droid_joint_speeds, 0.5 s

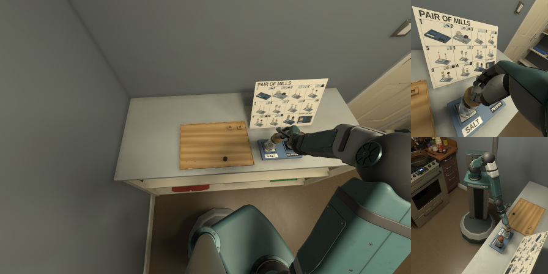R joints -39 41 113 -17 34, 495 389 182, -7 38 -92, 98 21 1, 19, tips 15 30 125, 24 63 126, 6 65 125. Torso joints 772. Base. Head 62 62. Camera -30 230 885, 22 42 -88, 88 -47 0

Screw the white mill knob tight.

[-0.09, 0.00, -0.19, 0.34, -1.50, 0.68, 0.001, -0.018, 0.001, 0.001, 0.013, 0.001, 0.000, 0.012, 0.000, 0.000, 0.000, 0.000, 0.000, 0.00, 0.00]
